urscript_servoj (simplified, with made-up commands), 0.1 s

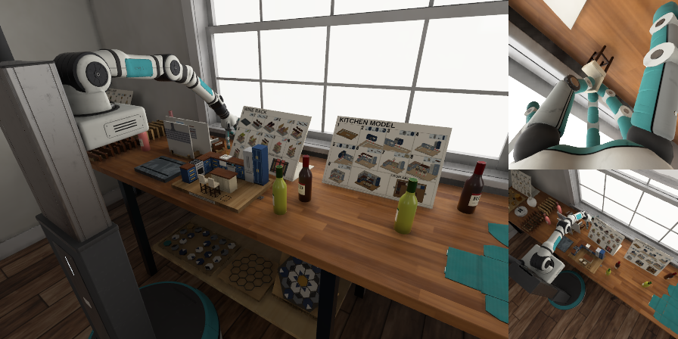R joints -12 88 39 -29 29 -39, 867 116 77, 48 -14 -87, 27 96 0, 4, tips 0 -9 147, 106 -35 135, 6 8 147, -7 9 147, -106 -34 135. Torso joints 867. Base. Camera -323 -886 614, 71 54 -45, 58 -81 -6
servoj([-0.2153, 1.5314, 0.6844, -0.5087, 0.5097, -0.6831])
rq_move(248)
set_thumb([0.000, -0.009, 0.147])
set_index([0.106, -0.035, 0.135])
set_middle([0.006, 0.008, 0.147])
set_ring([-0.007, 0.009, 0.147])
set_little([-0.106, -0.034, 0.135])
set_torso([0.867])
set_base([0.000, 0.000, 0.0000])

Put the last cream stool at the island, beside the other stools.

servoj([-0.2151, 1.5024, 0.7185, -0.5134, 0.5045, -0.6779])
rq_move(255)
set_thumb([0.000, 0.000, 0.142])
set_index([0.100, -0.033, 0.139])
set_middle([0.000, -0.001, 0.141])
set_ring([-0.001, 0.002, 0.142])
set_little([-0.100, -0.032, 0.139])
